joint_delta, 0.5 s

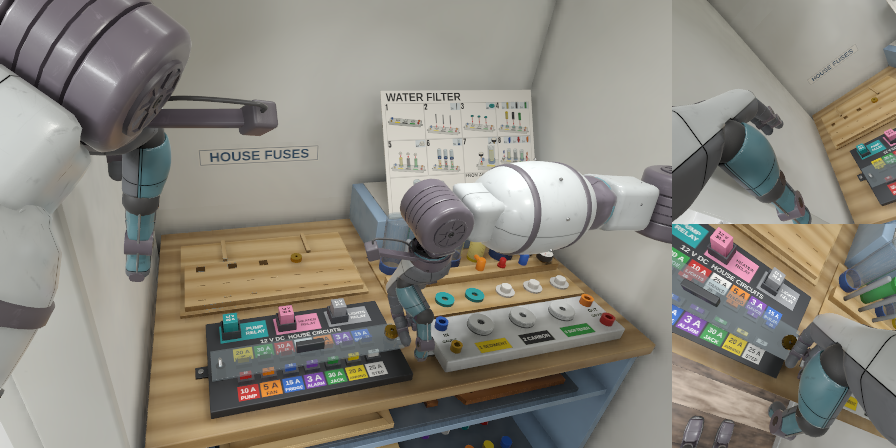R joints 106 35 -86 119 76 -99 97, 549 -28 87, -50 4 -86, 82 -27 -50, 37, tips 22 17 145, 22 95 146, 9 54 93. L joints 78 72 -14 134 68 -95 38, 573 358 411, 25 9 -96, -97 9 -24, 119, tips 22 14 152, 30 -130 154, 6 -130 154. Torso joints 453. Base. Camera 132 363 650, 75 -40 -52, -43 -90 7

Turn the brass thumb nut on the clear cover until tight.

R512467500420504512449502t499499500i499503500m500500499 L505499500502502496501500 T499 B500500501
